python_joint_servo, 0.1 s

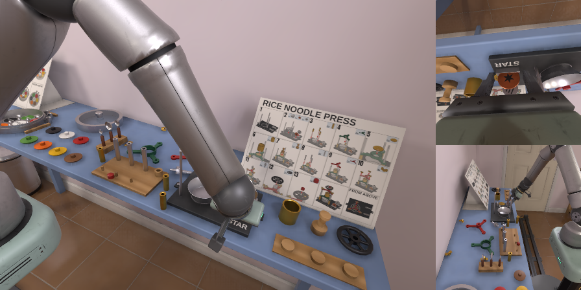R joints 65 39 -2 110 67 36 56, 362 -445 45, 57 1 -82, -2 100 1, 63. Torso joints 517. Base. Camera -41 -518 490, 80 31 -51, 41 -91 9
arm.servo_j([1.129, 0.687, -0.038, 1.911, 1.163, 0.635, 0.971])
arm.gripper.move(0.063)
torso.move(0.517)
base.move(0.000, 0.000, 0.000)

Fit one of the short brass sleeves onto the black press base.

arm.servo_j([1.125, 0.677, -0.042, 1.913, 1.155, 0.641, 0.983])
